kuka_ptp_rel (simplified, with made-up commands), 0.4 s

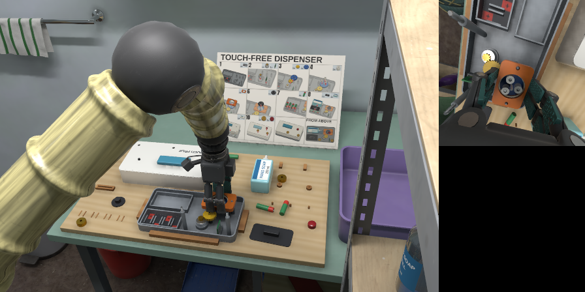R joints 159 47 -17 108 -51 -44 -77, 580 -620 74, 0 0 -100, 98 -18 0, 63. Torso joints 597. Base. Camera -252 -736 866, 80 10 -59, 6 -99 -8

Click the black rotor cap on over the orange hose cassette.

PTP_REL {A1 2.98, A2 -1.51, A3 -0.09, A4 0.56, A5 1.85, A6 -2.52, A7 -0.53}
GRIP(59.6)
